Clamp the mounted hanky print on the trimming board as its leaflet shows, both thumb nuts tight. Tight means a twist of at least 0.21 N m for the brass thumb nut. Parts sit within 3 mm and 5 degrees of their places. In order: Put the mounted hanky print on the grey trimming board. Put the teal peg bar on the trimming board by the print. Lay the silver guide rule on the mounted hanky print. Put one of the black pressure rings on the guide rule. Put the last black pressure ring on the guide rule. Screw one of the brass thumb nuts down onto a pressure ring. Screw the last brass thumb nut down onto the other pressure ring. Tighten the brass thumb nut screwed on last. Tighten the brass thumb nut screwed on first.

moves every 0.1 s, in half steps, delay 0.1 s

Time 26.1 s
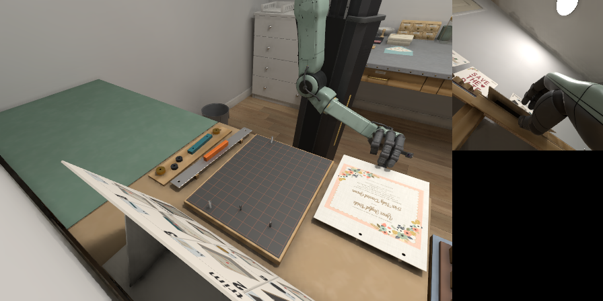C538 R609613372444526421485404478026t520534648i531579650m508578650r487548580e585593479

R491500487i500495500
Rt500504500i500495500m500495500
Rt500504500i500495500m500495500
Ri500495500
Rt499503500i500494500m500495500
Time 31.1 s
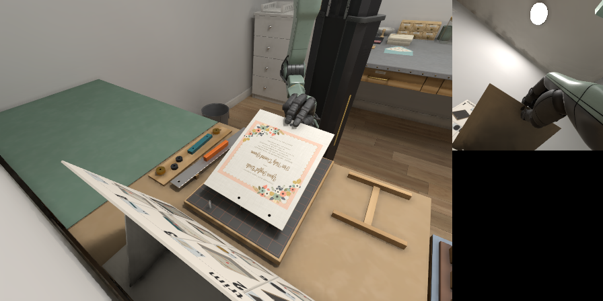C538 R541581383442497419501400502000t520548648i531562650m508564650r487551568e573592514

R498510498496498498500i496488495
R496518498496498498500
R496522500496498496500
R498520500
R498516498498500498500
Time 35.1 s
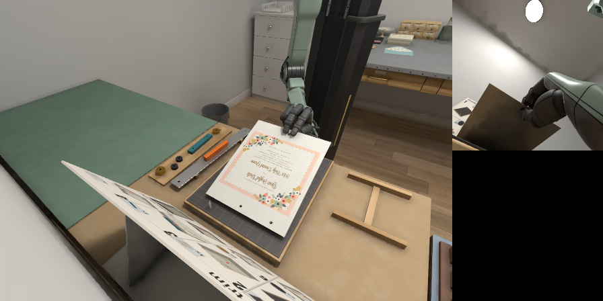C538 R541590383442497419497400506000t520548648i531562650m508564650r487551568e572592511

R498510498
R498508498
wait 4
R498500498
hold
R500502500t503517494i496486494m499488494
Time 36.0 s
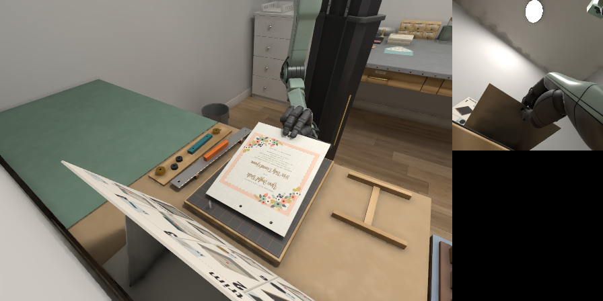C538 R541591384442496419497400506000t520548648i531562650m508564650r487551568e572592510

R500506500
R500508500
R500510498
R498510498
R498508498
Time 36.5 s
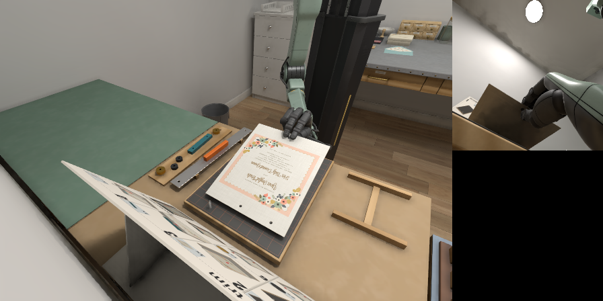C538 R542593384442496419497400506000t520548648i531562650m510563650r487551568e572592510

R498506496
R498504496
hold
hold
R496494496
R496488496
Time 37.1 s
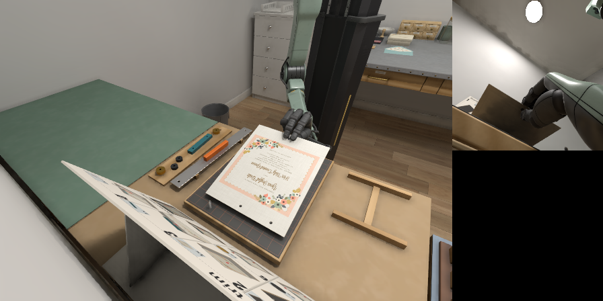C538 R542594384442496419497400506000t520548648i531562650m510563650r487551568e572593510

R496482498
R498478498
R500480498
R500484500
R500490502
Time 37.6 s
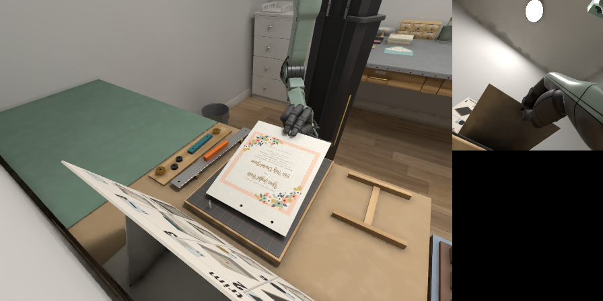C538 R541589383442497419497400506000t520547648i531562650m510563650r487551568e572592511

hold
R500498500
hold
hold
R500500500500502500500
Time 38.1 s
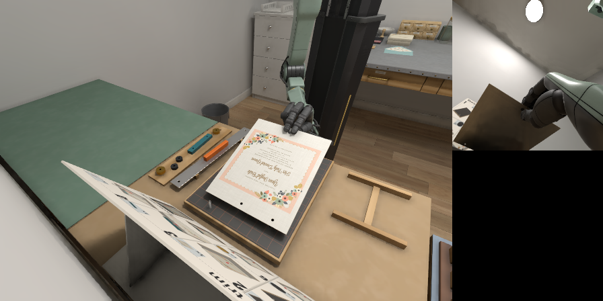C538 R541588384442497419497400506000t520547648i531562650m510563650r487551568e572592512

R500502500
R502504500498502500500
R502506500
R500508500500502500500
R500510500
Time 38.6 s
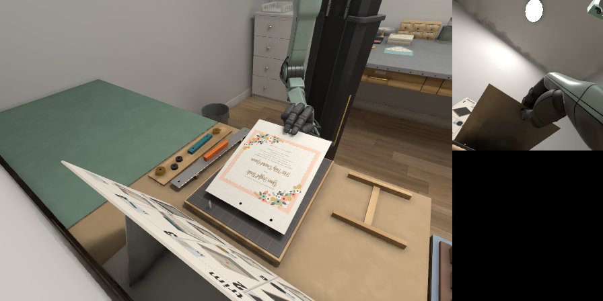C538 R542589384441497419497400507000t520547648i531562650m510563650r487551568e572592511

R500510500m497488493
R500510500
R500510500
R500510500
R500510500
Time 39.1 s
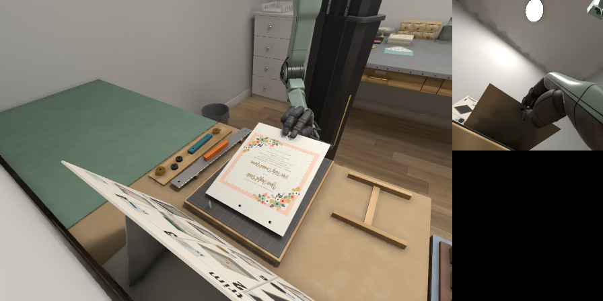C538 R542592384440497420497400506000t519547648i531562650m507563650r487551568e572592510

hold
R498502498
hold
hold
R498494498
R498488498
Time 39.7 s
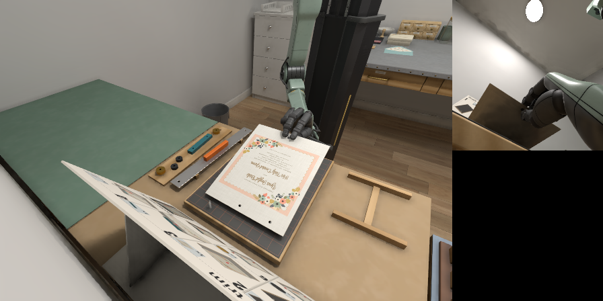C538 R542593384440497420497400506000t519547648i531562650m507563650r487551568e572593510

R498480498
R500476500
R500480500
R500486500
R500490500
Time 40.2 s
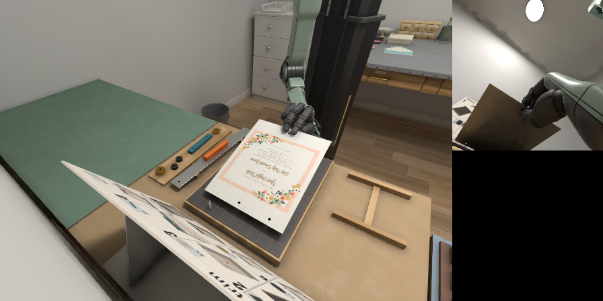C538 R541588384440497420497400506000t519547648i531562650m507563650r487551568e572592511

hold
hold
hold
R500498500
hold
hold
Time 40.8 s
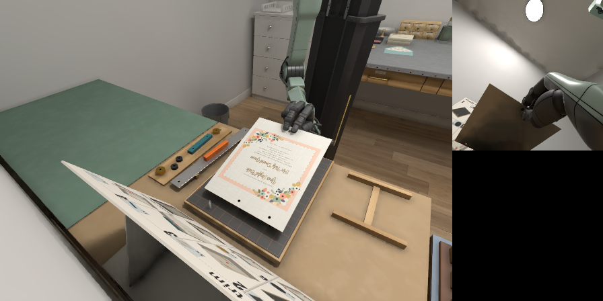C538 R541587384440497420497400506000t519547648i531562650m507563650r487551568e572592512

hold
R500502500
hold
R502504502
R502506502500498502500
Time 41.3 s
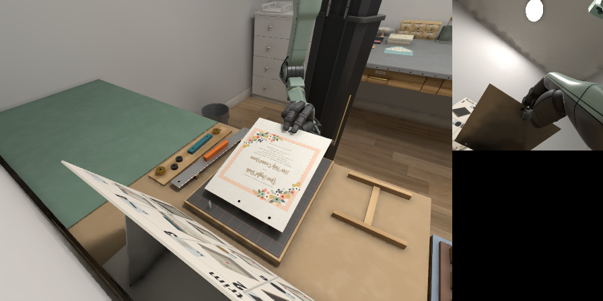C538 R541587384440497420497400506000t519547648i531562650m507563650r487551568e572592512

R502508502
R500508502
R500508500
R500510500
R500512500500498500500
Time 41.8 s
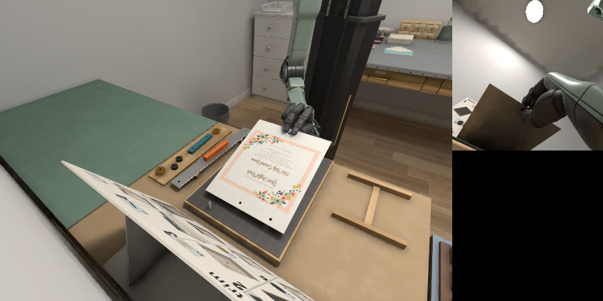C538 R542589384441497419498400506000t519547648i531562650m507563650r487551568e572592511

R500512500
R500512500
R500512500t502517494
R500510500
hold
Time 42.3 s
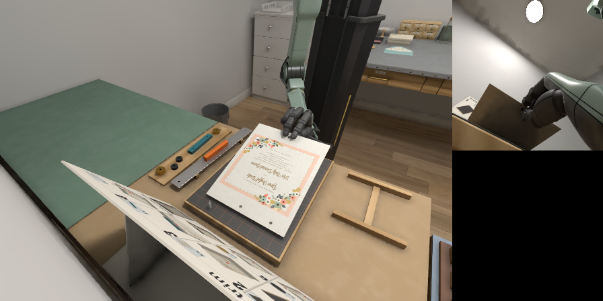C538 R542593384442497419497400506000t519547648i531562650m507563650r487551568e572592510

R500502502
hold
hold
hold
R502502500504500498500t501509497i498493497m500494497
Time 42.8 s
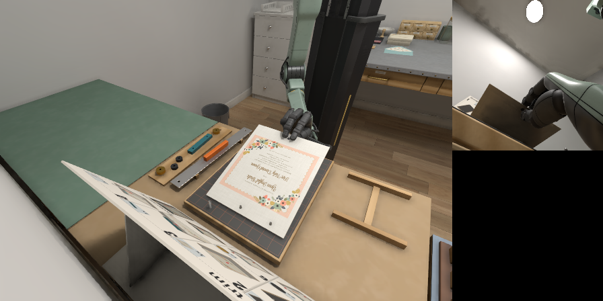C538 R542593384442497419497400506000t519547648i531562650m507563650r487551568e572592510

R502504500510500497500t499500500i500499500m500499500
R502508502518500493500t500499500i500501500m500501500
R502512504525500490500
R502516504529500486500t500499500i500501500m500501500
R502516502529500484500i500501500m500501500
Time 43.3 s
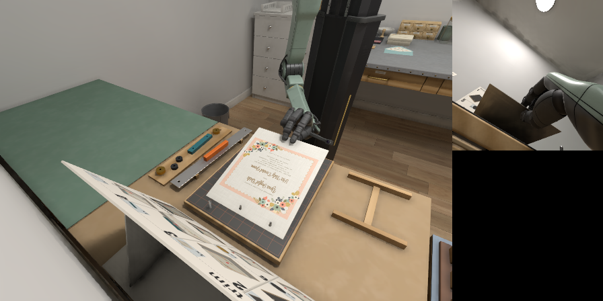C538 R542597385442514420491401490000t519545648i531563650m507564650r487551568e571591516

R502516500529500484500t500495500i500506500m500505500r500500501
R502516500529500482500t501491500i500511500m500509500r500498505
R502514502529498480500t501491500i500509500m501508500r500499506
R502514504527498480500t501493500r500499506
R506508506525500482500t500496500r500499506
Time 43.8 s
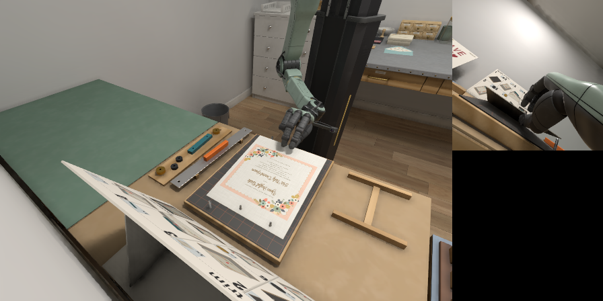C538 R543603385449548429472412461019t520535649i531573650m508573650r487550573e569588525

R507504510523500483500r500499506
R509498515521500485500t500500499r500499504
R511490515521500487500t500502500
R509480513519500487500t500503500
R507472510517500487500t500504501r500500501
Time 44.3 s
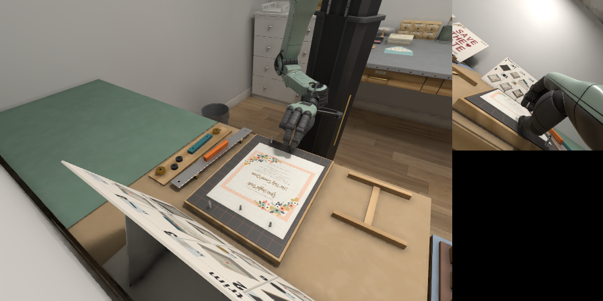C538 R546603389456566439462425446020t520534648i531574650m508574650r487549579e567587528

R504474506515500489500t500504500
R502480502510500493500
R500488500
hold
R500500500
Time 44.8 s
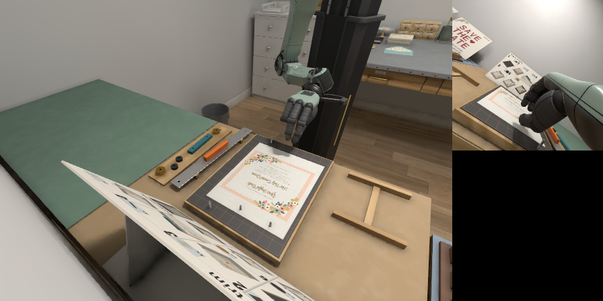C538 R547598390461574446457433439016t520538649i531574650m508574650r487549580e567588527

hold
R500500500
R500490500e500492500
R500476500e500476500
R500460500e500462500
R500450500e500458498
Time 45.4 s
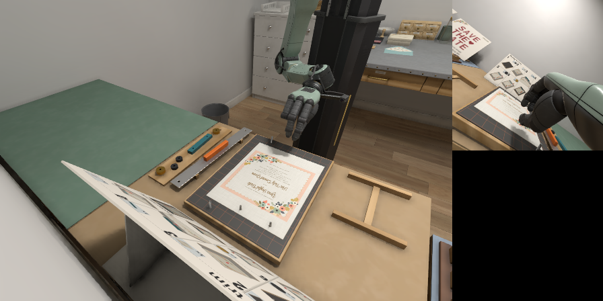C538 R547594390461574446457433439016t520538649i531574650m508574650r487549580e567585527

R500450500e500458498
R500454500e500458500
R500458500e500458500
R500460500e500460500
R500468500e500460502
